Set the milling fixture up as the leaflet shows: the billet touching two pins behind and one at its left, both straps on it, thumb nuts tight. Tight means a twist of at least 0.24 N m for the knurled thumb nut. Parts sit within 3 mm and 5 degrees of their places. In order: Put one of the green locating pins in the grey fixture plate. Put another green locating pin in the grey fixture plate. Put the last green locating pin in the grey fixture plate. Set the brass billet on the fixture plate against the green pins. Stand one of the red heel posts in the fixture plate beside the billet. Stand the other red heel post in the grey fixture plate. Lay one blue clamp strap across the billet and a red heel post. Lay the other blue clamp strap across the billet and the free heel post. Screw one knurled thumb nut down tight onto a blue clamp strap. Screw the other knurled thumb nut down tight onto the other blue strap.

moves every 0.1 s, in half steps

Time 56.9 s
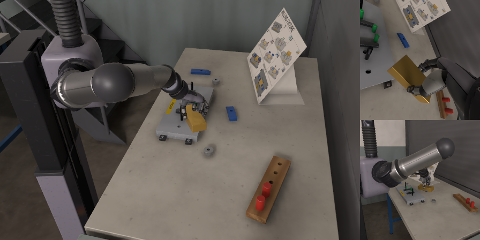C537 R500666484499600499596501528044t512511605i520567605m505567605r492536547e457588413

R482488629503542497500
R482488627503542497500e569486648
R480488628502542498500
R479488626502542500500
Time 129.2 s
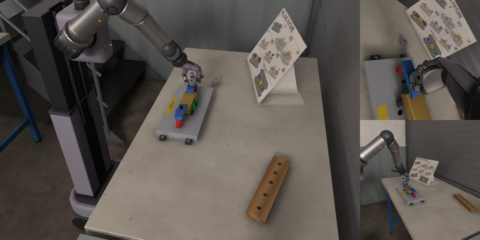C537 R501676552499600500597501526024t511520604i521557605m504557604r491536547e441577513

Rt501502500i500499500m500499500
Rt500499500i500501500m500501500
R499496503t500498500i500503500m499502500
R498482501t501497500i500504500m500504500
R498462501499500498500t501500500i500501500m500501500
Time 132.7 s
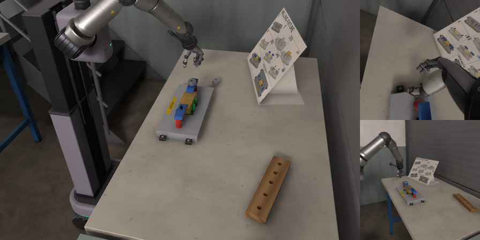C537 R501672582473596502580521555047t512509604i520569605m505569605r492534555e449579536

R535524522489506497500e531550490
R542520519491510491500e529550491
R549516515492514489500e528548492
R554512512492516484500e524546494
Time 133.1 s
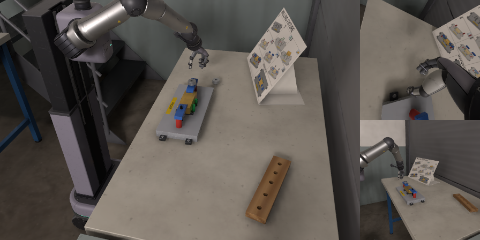C537 R509677586476597497583522550047t512509604i520569605m505569605r492534555e454587534

R557510508495518482500e522544495
R557506506496520480500e519542497
R556504504499522480500e516540496
R553500501500520479500e514536497
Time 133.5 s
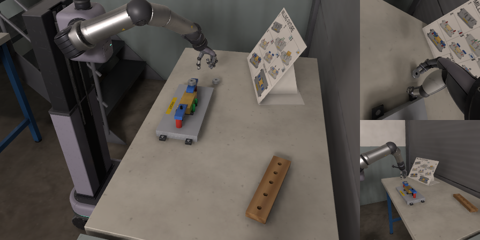C537 R519678588485599497591515540047t512509604i520569605m505569605r492534555e457595533

R550498501501520481500e512534498
R545496499501518481500e510528497
R538496498502516483500e508524498
R529496498502512487500e506518499
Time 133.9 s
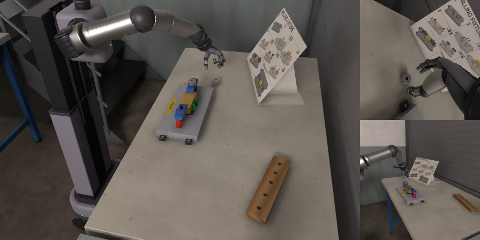C537 R527678588496600499595505530047t512509604i520569605m505569605r492534555e459600533

R520496499502508490500e504512500
R513496500
hold
hold
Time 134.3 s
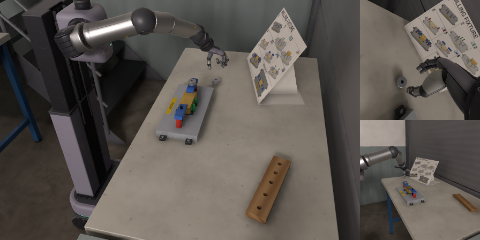C537 R530678587500600500597501526047t512509604i520569605m505569605r492534555e460602533

hold
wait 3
R496498502500502500500
hold
hold
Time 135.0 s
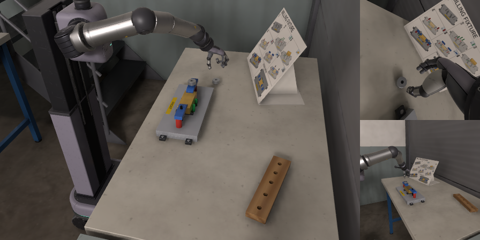C537 R530678588500600500597500525047t512509604i520569605m505569605r492534555e460602533

hold
R497508499
R497520499
R498544501501498497500
R498562501
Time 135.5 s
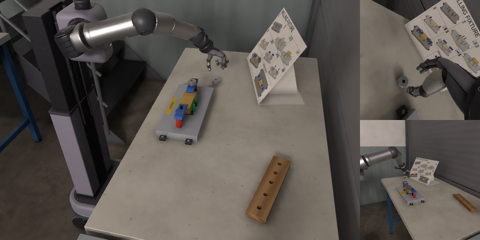C537 R530681587500600500597500526047t512509604i520569605m505569605r492534555e460603533

R498574501
R498574501500500500500e511550512
R498560501
R498540501500498500500t500505500i500496500m500496500
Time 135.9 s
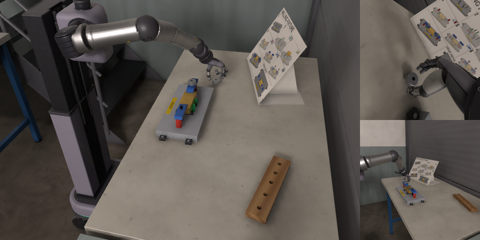C537 R530693587500600500597500526047t512509604i520569605m505569605r492534555e462610535

R498520501t500506500i500495500
R498508501500500500500i500495500m500496500
Rt500504500i500495500m500496500
Rt500504500i500495500m500496500
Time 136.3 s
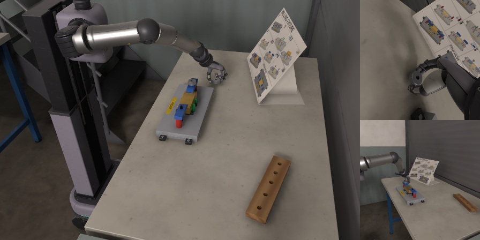C537 R530696587500600500596500526037t512515604i520564605m505565605r492534555e462612536

Ri500495500m500496500
Rt500504500i500496500m500496500
Ri500501500m500496500
Rt500499500m500496500
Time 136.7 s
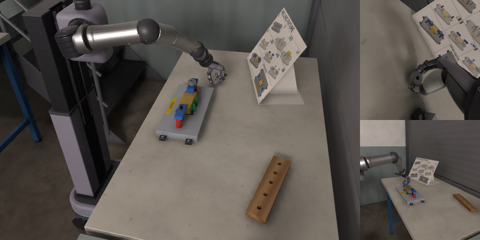C537 R530696587500600500596500526030t512517604i520560605m505560605r492534555e462612536

R498488501t501502500i500498500m501500500
R498470501t501507499i500495499m500498499r500500499
R495444496t501509498r500500497
R490420485498496501500t500507499
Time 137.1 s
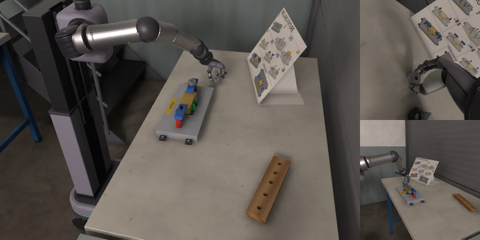C537 R530694587500600500597500526029t513518604i520560605m505559605r492534555e462609535

R479404466498492501500t500507498i499496499m500497499e478432446
R468400444498486501500t500508498i499494499m500496499r500500498e468428422
R458406425500480500500t501510498r500500498e457432403
R449418412500476500500t501511498i499493499m500495499r500500498e446442390
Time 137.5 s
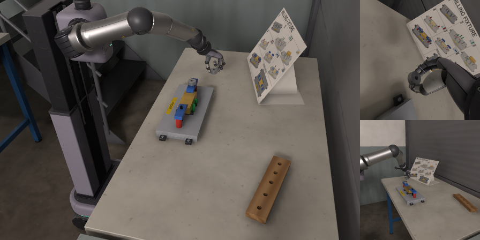C537 R526676579500600499595500533028t512519604i520559605m505559605r492534551e457598524

R444430403500474500500t501513498r500500498e438458383
R441442398500472500500r500500498e432476380
R439452394501472502500t501514497i499491498m500493498r500501498e425494379
R439462390501472502500r500501498e419510382
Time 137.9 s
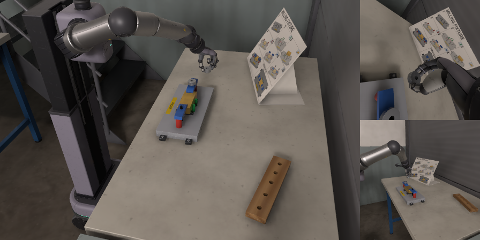C537 R517666561501600500588500547027t512520604i520560605m505559605r492534549e446592504

R436472389501470502500e415526387
R437478386500470500500e410538394
R437486386500470500500r500501499e406546403
R436492384498470501500e406552416
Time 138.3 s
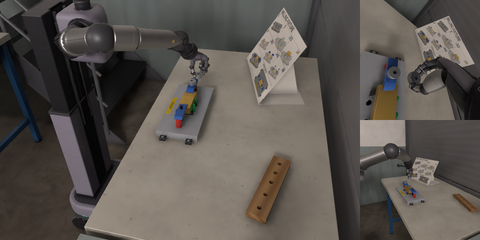C537 R507662542501600500579499561027t512519604i520559605m505559605r492535548e431597485

R435498385498468501500
R436504387499468503500
R438512392501470502500
R445520400501474502500
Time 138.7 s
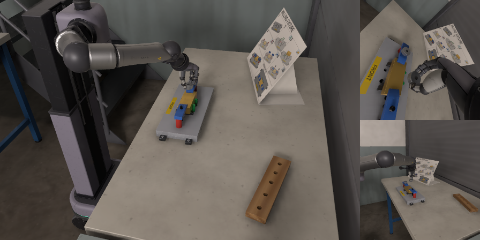C537 R497662522501600500567500575027t512519604i520559605m505559605r492536547e416606474

R455526420500478500500
R467528443498484501500
R480528467
R490530485
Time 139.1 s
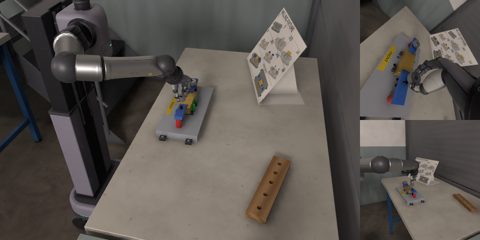C537 R490667510500600500558500581027t512519604i520559605m505559605r492536547e409610471

R495524496
hold
hold
hold
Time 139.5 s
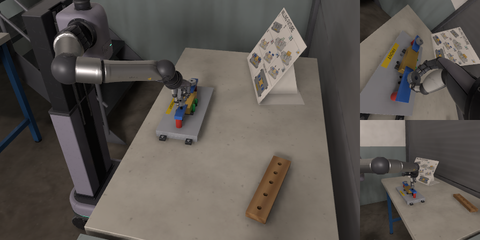C537 R490670509500600500558500581027t512519604i520559605m505559605r492536547e408611470

hold
hold
R501498502
R502498504
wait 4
R501498502
hold
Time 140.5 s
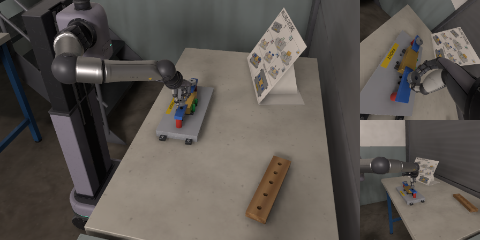C537 R490670510500600500558500581027t512519604i520559605m505559605r492536547e409611471

R501502502
R501508502
R500512500
R498512501
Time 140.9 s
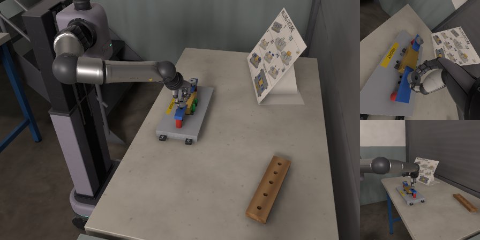C537 R490671509500600500558500581027t512519604i520559605m505559605r492536547e409612471

R499510503
hold
hold
hold
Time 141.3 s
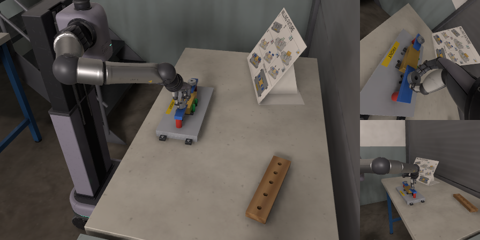C537 R490673509500600500558500581028t513518605i520559605m505558605r492536547e409612471

hold
Rt502512498i499494499m500495499
R499502503t501504499i500498499m500498499
Rt500499500i500501500m500501500
R497500499t500498500i500502500m500502500
R490500490t500497500i500503500m500504500
R484502479502500499500t500496500i500504500m500504500
R495502469t500492500i500509500m500509500r500499503
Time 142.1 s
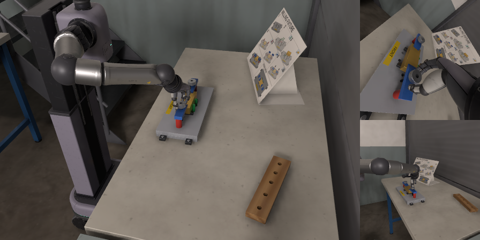C537 R489673508500600500558500581037t512515605i521565605m505564605r492536547e408612470

R509504461t500494500i499507500m500507500r500499504
R514502459m500504500r500499504
R509502461r500499505
R497500468i498493500m500499500r500499504
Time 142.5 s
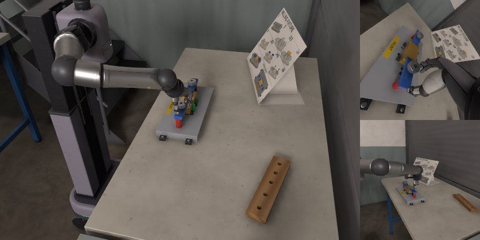C537 R491673502501600501558499581052t512510605i520578605m506571605r492535552e408613470

R482500475i499491500m500498500r500499504
R470500486i499489500
R461500498i500489500
R451500515i502489500
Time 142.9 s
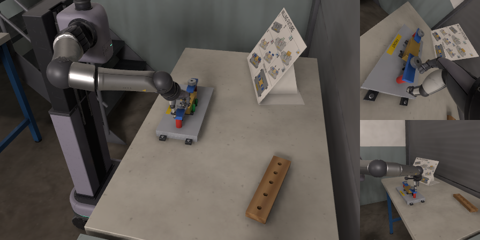C537 R488674498501600501559499581047t512509605i516568605m505569605r492534556e404614469

R444500532i504492500
R455500542
R469502548499496503500i503503501
R487504548i501505501m501508502
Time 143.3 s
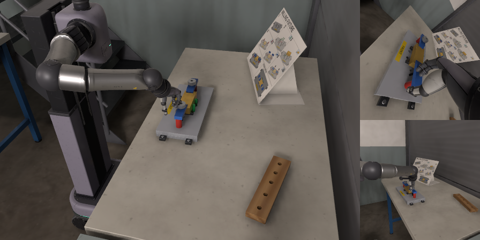C537 R480673503501600501559499581040t512509605i520564605m504560603r492534556e398615468

R505506543i500505501m502512503e512500501
R521506532m502515503e526500502
R533506519i500502500m501517503
R542504503m500514501
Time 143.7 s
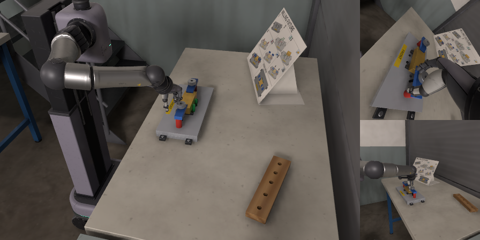C537 R482674508500600501558499582048t512509605i520569606m508572606r492534556e401615469

R548500488m499509500
R548500475m498503500
R539500468m498498500
R528498463i498497500m499493500
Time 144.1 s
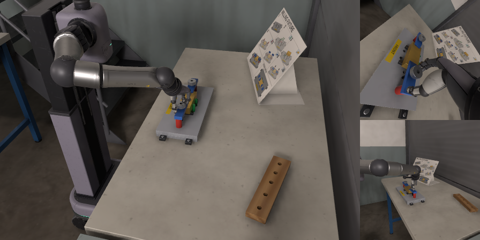C537 R490674505500600501558500582055t512509605i522576605m506577606r492534556e407614470

R513500461i497493500m499492500
R496500466i497490500
R481500474i498488500
R470500486i499488499
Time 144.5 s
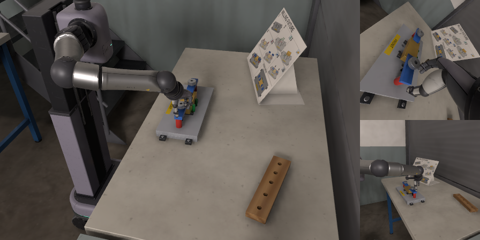C537 R491674499500600501558499581050t512509605i518573605m505570606r492534556e407614470

R461500498i500490499m500499499
R452498516i501494499
R449498532
R458500540i502502501
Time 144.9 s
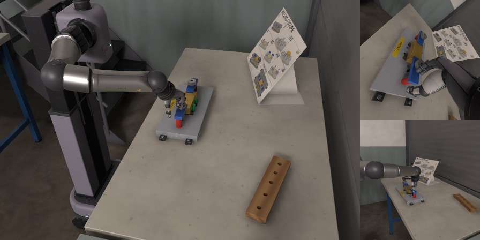C537 R483674499501600500559499581041t512509605i518562604m503564604r492534556e400615469

R468502546i502504501m501503501
R483504550i502506501m502509502
R501506545m502513503
R520506533m503515503
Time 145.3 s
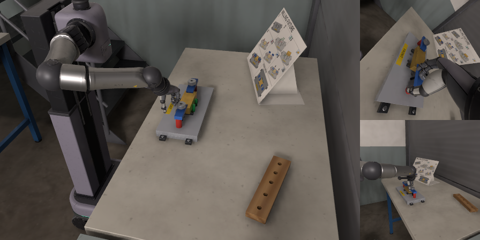C537 R480673506501600501558499581042t512509605i520568605m505560603r492534556e398616468

R534506521m503517504
R545504503m501516502
R549502490m500510501
R546500476
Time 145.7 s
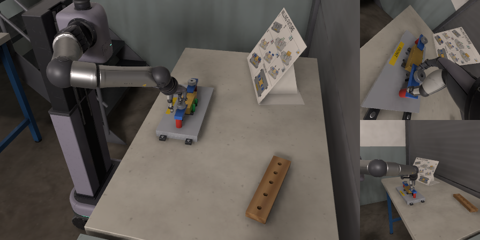C537 R487674507500600501558500582052t512509605i521570605m508578606r492534556e405614469

R538500469m499499500
R528500463i498498500m498493499
R513500461i497494500m498491499
R496500466i497491500
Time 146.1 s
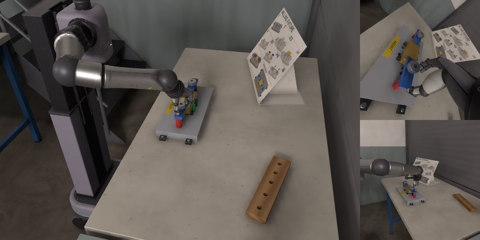C537 R491674502500600501558499582053t512509605i521576605m506573606r492534556e409614470

R481500474i498489500
R467498486i499489500
R459498499i500490500
R452498516i501493500
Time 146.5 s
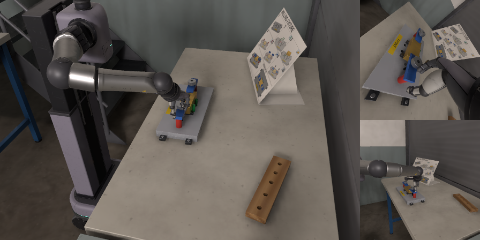C537 R487674498501600500559499581045t512509605i517564605m506570605r492534556e404614469

R447500533i503497500
R456500541i503502500
R466502547i502504500m501503500
R483504550i501505500m503509502
